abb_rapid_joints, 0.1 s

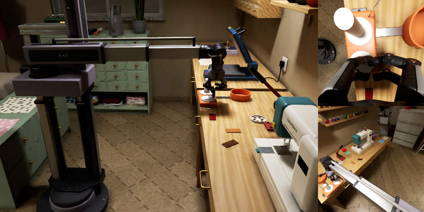R joints -94 204 238 14 -90 6, -65 917 837, -24 -1 -97, 3 100 -2, 3, tips 1 -7 149, 18 12 109, -18 11 108, -18 -11 108. Torso joints 746. Camera 1401 718 1413, -91 -7 -42, -7 100 -2
MoveAbsJ [-93.5,203.7,238.2,13.7,-89.9,5.6], vmax, fine, tool0;
g_MoveTo 3.1;
Set_thumb [0.8,-7.5,149.0];
Set_index [18.4,11.6,108.6];
Set_middle [-18.4,11.1,108.1];
Set_ring [-18.4,-11.1,108.2];
Set_torso [746.0];

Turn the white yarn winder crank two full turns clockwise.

MoveAbsJ [-92.0,207.5,241.8,13.7,-90.1,4.1], vmax, fine, tool0;
g_MoveTo 0.0;
Set_thumb [1.4,-0.9,147.4];
Set_index [18.4,11.4,108.5];
Set_middle [-18.4,10.9,108.0];
Set_ring [-18.4,-10.5,108.6];
